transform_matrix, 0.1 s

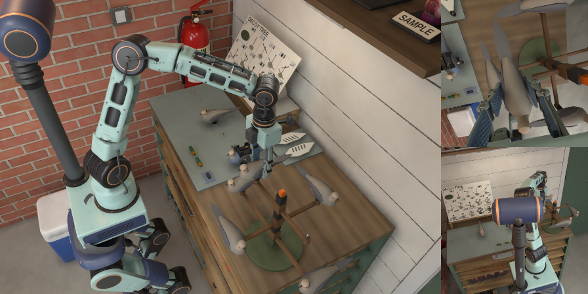R 461 -191 264, 1 -5 -100, 6 -100 5, 47. Base. Camera 35 -785 1092, 30 63 -72, 90 -43 0
matrix: 0.998 0.063 0.010 0.461 0.064 -0.997 -0.051 -0.191 0.007 0.052 -0.999 0.264; gripper: 0.047
base: 0.000 0.000 0.000

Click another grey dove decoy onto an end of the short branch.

matrix: 0.998 0.063 0.001 0.461 0.063 -0.998 0.031 -0.201 0.003 -0.031 -1.000 0.274; gripper: 0.038
